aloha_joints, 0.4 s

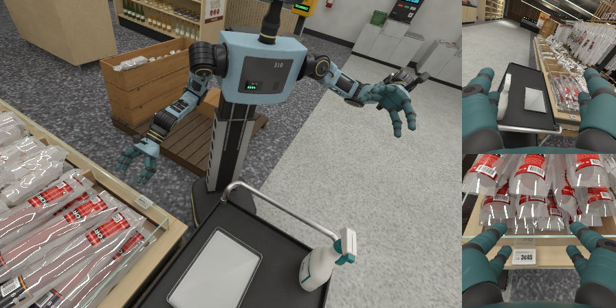R joints -40 -5 36 140 1 -52 112, 302 -500 182, 56 -57 -60, -71 -71 1, 81, tips 19 -49 131, 19 48 131, -19 48 131, -19 -48 131. L joints 15 65 10 126 -70 42 -90, 485 192 555, 61 -79 -7, -72 -59 36, 112, tips 19 66 131, 19 -66 131, -19 -66 131, -19 66 131. Torso joints 776. Camera 855 -382 815, -67 28 -69, 24 96 16
[0.269, 1.137, 0.172, 2.196, -1.228, 0.734, -1.569, 1.00, 0.019, 0.066, 0.131, 0.019, -0.066, 0.131, -0.019, -0.066, 0.131, -0.019, 0.066, 0.131, -0.695, -0.090, 0.626, 2.435, 0.015, -0.910, 1.955, 0.72, 0.019, -0.049, 0.131, 0.019, 0.048, 0.131, -0.019, 0.048, 0.131, -0.019, -0.048, 0.131, 0.776]

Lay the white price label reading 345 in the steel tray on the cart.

[0.269, 1.136, 0.172, 2.195, -1.227, 0.734, -1.571, 1.00, 0.019, 0.066, 0.131, 0.019, -0.066, 0.131, -0.019, -0.066, 0.131, -0.019, 0.066, 0.131, -0.675, -0.173, 0.453, 2.310, -0.231, -0.767, 2.057, 0.73, 0.019, -0.049, 0.131, 0.019, 0.049, 0.131, -0.019, 0.049, 0.131, -0.019, -0.049, 0.131, 0.776]
